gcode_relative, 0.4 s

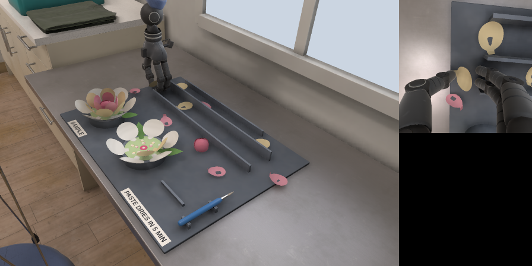R 741 -178 31, 0 0 -100, -33 -94 0, 43, tips 0 -33 176, 15 32 178, -15 33 178. Base. Camera -132 -900 634, 69 41 -60, 53 -85 3

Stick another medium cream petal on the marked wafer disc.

G91 G1 X1.6 Y5.1 Z5.1 A0.0 B0.0 C0.0 S29.6
M100 (thumb) 0.0 5.6 0.0
M100 (index) 0.0 -5.6 0.0
M100 (middle) 0.0 -5.4 0.0
